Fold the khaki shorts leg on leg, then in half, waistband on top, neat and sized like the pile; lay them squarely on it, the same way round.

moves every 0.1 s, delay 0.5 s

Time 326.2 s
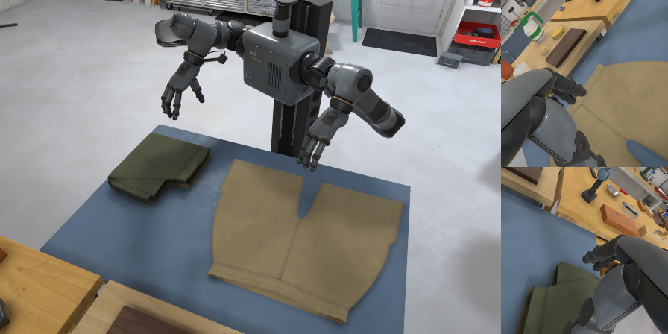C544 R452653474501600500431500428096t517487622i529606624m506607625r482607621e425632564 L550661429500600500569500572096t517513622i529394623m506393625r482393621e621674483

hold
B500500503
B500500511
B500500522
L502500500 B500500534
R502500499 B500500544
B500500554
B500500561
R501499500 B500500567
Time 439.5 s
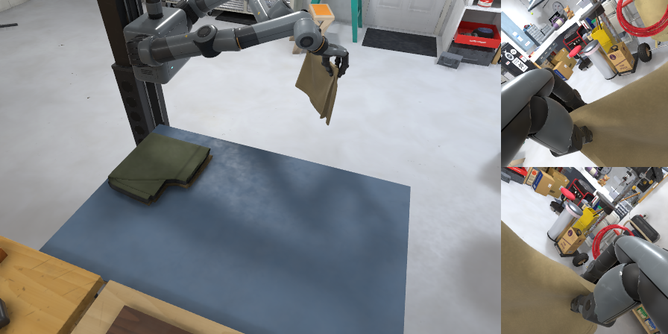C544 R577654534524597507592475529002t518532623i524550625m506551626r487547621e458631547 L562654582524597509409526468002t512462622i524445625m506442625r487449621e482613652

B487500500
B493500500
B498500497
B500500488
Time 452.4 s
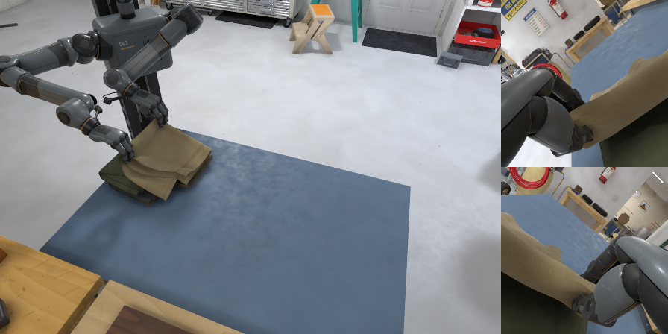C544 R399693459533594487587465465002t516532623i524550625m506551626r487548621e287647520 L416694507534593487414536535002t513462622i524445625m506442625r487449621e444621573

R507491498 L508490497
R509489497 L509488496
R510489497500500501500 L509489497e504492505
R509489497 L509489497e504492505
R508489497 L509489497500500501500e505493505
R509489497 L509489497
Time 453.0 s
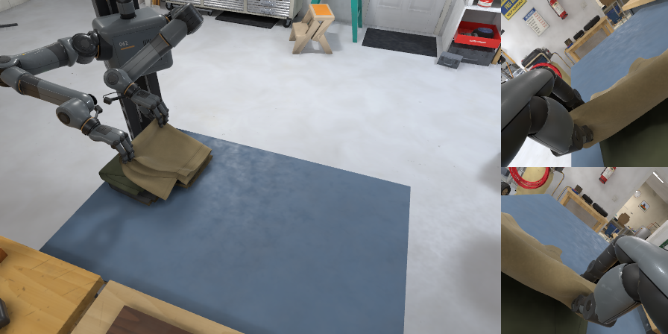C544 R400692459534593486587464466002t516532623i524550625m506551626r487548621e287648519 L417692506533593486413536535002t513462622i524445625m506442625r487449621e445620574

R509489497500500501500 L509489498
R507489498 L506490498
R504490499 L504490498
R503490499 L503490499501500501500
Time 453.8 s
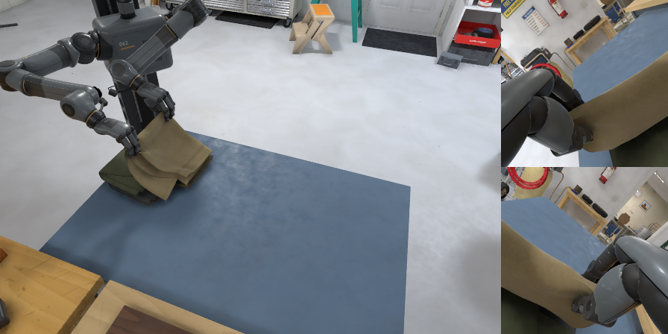C544 R407683456532594487587466465002t516532623i524550625m506551626r487548621e293649515 L424684503531594487413534535002t513462622i524445625m506442625r487449621e449615578

R503491499 L503491499
L502494500
R501498500
R500499500
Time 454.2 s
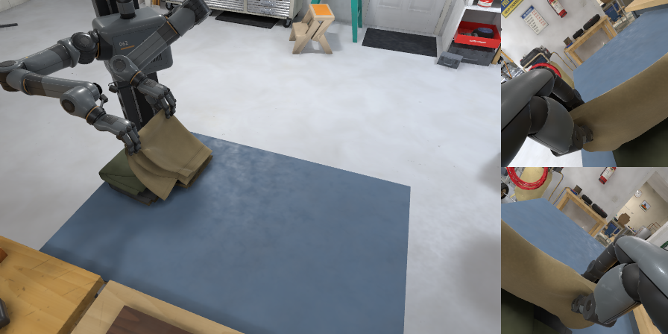C544 R409679455531594487588467465002t516532623i524550625m506551626r487548621e295649514 L426679502531594488412533535002t513462622i524445625m506442625r487449621e451614579

hold
hold
L500499501500500501500
hold
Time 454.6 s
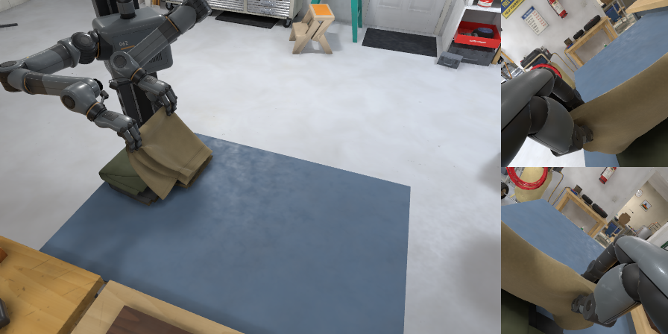C544 R410677455531594487588466465002t516532623i524550625m506551626r487548621e296649513 L427677502531594487412533535002t513462622i524445625m506442625r487449621e451613580

R500498501 L500498500
R499495501501499501500 L499496500501499500500
R499492500 L499493501
R499491500 L499491501
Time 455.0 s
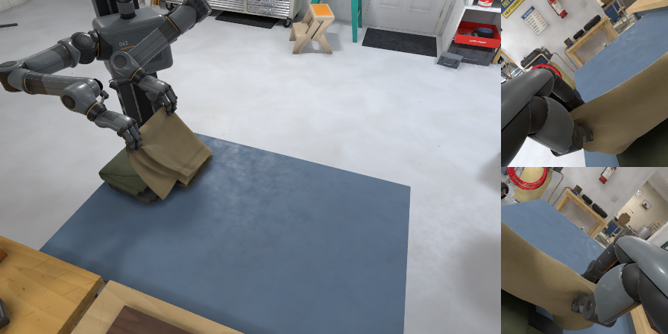C544 R410677455531594487587466465002t516532623i524550625m506551626r487548621e296649513 L427677502530595487412533535002t513462622i524445625m506442625r487449621e452613580

R500491501 L500491501
R500491501 L500492501
R498493501 L498493501
R495496501 L495496502
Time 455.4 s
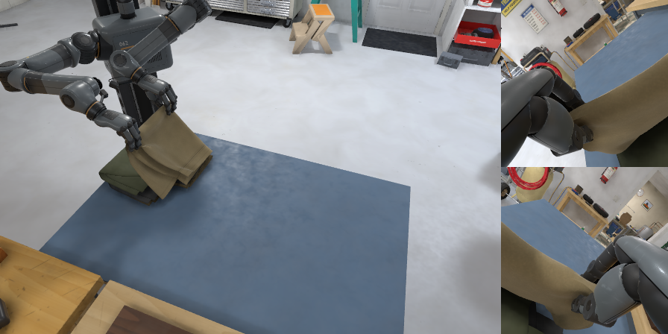C544 R409675455530595488588468466002t516532623i524550625m506551626r487548621e297648513 L427676502530595489412532535002t513462622i524445625m506442625r487449621e451613580

R493499503 L493498503e494495500
R492500503 L492499504e492492501
R491499503 L492499504e491492501
R492499503 L492499504e491492501
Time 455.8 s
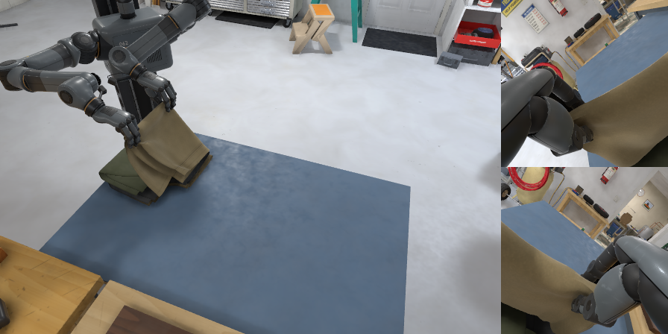C544 R409672455530595488588468466002t516532623i524550625m506551626r487548621e297647513 L427673502530595488412532535002t513462622i524445625m506442625r487449621e451612581

R494500503 L494500503e493494501
L497500501
hold
hold
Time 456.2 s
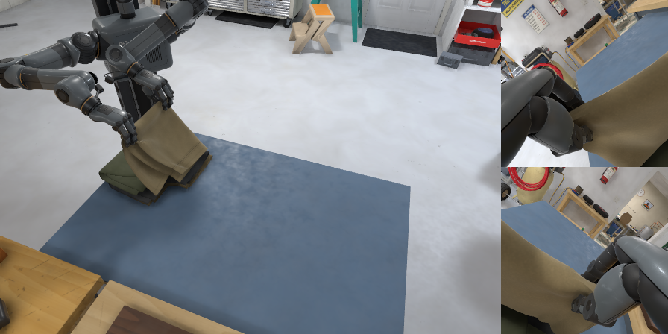C544 R406672456530595488588467466002t516532623i524550625m506551626r487548621e294646515 L423672504530595488412532535002t513462622i524445625m506442625r487449621e448609581

L500499501
hold
hold
hold
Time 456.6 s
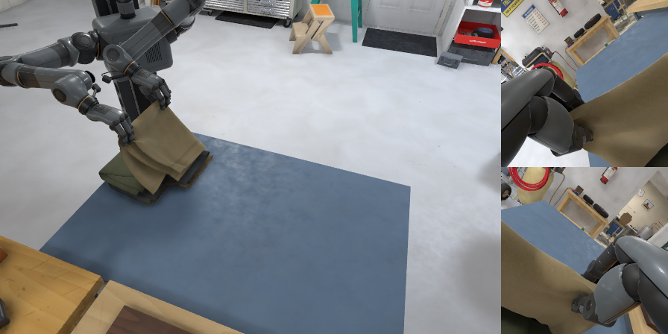C544 R404672457530595488588467466002t516532623i524550625m506551626r487548621e292645516 L422672504530595488412532535002t513462622i524445625m506442625r487449621e446608581

R495501502500501500500 L496502503
R491504504 L491505505499501500500
R489505505 L488506506
R489506505 L488506505
R489506505 L489506504e490498497
R489507505 L489507504e487495498
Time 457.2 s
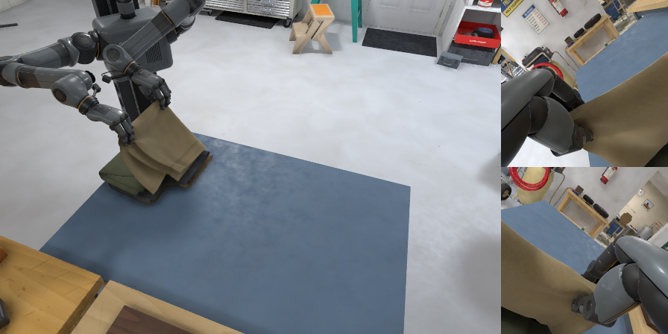C544 R404672457530595488588468465002t516532623i524550625m506551626r487548621e292645516 L422672504530595488412532534002t513462622i524445625m506442625r487449621e446608581

R489508504 L489508505500500499500e485494499
R489511504 L489511505e486498497
R490513504500500499500 L490513505
R490514504 L490513504
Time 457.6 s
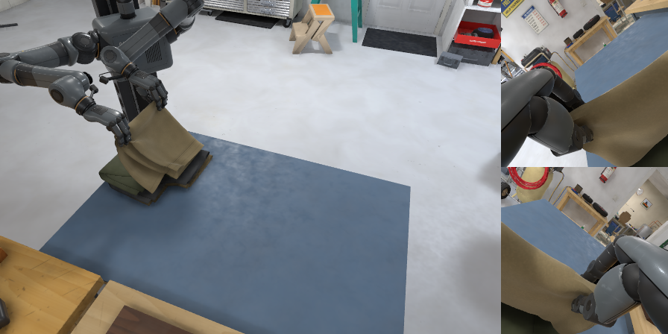C544 R400674459530595488588467465002t516532623i524550625m506551626r487548621e288643520 L417675506530595487412532535002t513462622i524445625m506442625r487449621e444608579

R490513504 L490513504500500499500
R490512504 L490513504
R491513504500500499500 L492513504
R493513504 L493513503
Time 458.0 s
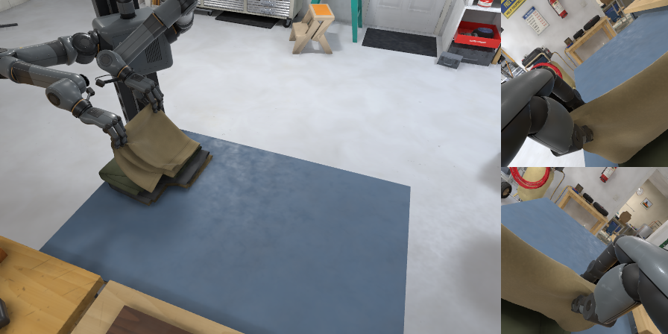C544 R395679461530594488588467465002t516532623i524550625m506551626r487548621e284640523 L412680508531594487412533535002t513462622i524445625m506442625r487449621e438607578

R494513503 L494513503499500499500
R494513503499500499500 L494513503
R494513503 L494512503
R494512502 L494511503500500499500
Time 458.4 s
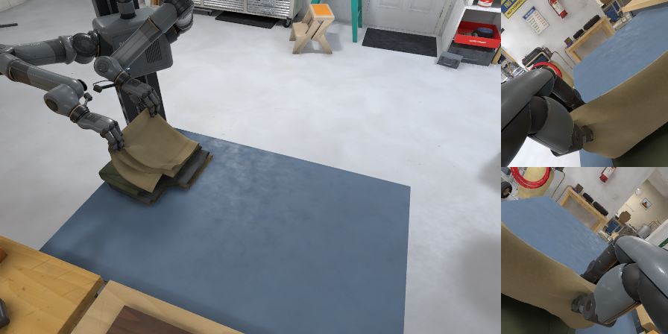C544 R391685462532594488587466465002t516532623i524550625m506551626r487548621e281638526 L408686510532594487413534535002t513462622i524445625m506442625r487449621e435610576

R496507502 L496507502
R499502501 L499503501
hold
hold
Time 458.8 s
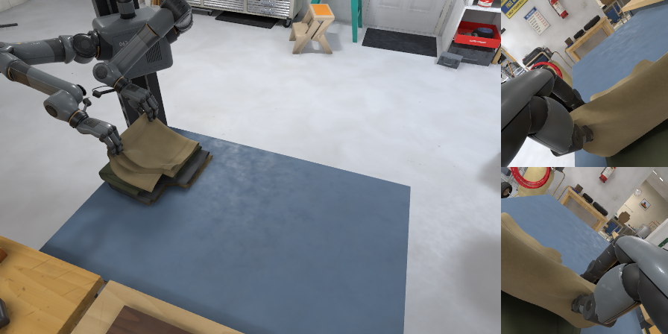C544 R388690463533594487587465465002t516532623i524550625m506551626r487548621e280637528 L406691511533594487413535534002t513462622i524445625m506442625r487449621e432613573

hold
hold
R498506501500500498500 L497505501
R495512502 L494510502499500499500
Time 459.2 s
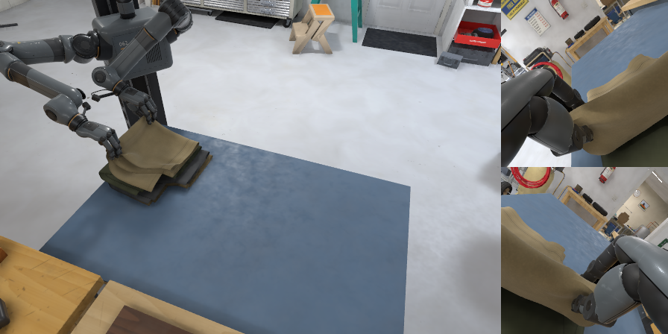C544 R387693464533594487587465465002t516532623i524550625m506551626r487548621e280637528 L404694511533593487413536534002t513462622i524445625m506442625r487449621e431614573

R494515503499499498500 L494513502
R494513503499499498500 L494513503500500498500e499516493
R494513503499500498500 L494514503e500518493
R495513502 L494514503499500499500e499518493
